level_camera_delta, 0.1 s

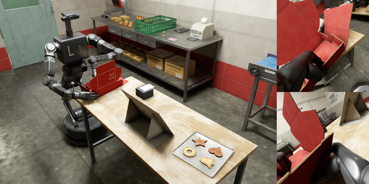R -442 1011 1742, 40 40 82, 91 -6 -41, 96, tips 15 -13 123, 22 99 126, 4 106 125, -12 107 121, -28 103 103. L -441 1007 1921, -11 99 6, -50 -11 86, 0, tips 16 -37 124, 20 -51 126, 4 -48 123, -12 -47 121, -28 -49 109. Base. Camera 1879, -2 50 86, 100 4 0

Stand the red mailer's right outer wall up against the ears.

R500500501500500500489t501502500i499492502m500500500r500500500l500501499 L500501499500500500500t503468484i499521489m500504497r500500500l500500500 B500500500
